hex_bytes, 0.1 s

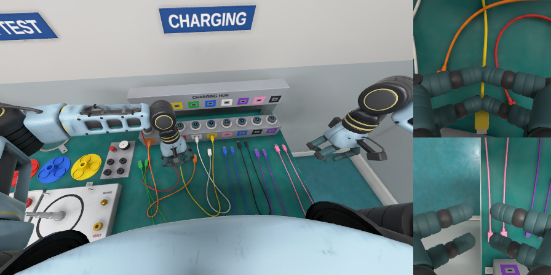R 380 412 186, 2 98 -20, -99 0 -10, 14, tips 19 -15 109, 19 15 109, -19 15 109, -19 -15 109. L -105 502 205, 7 97 -23, -95 0 -32, 0, tips 19 5 108, 19 -5 108, -19 -6 109, -19 6 109. Base. Head -6 57. Camera 1331, 0 84 54, 100 0 0

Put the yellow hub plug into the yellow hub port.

800800800800800800DF78008008008008008008008008008008008007F17F07797F980181CFFF8008007F380080F7F38008017F38008007F3800800800800800
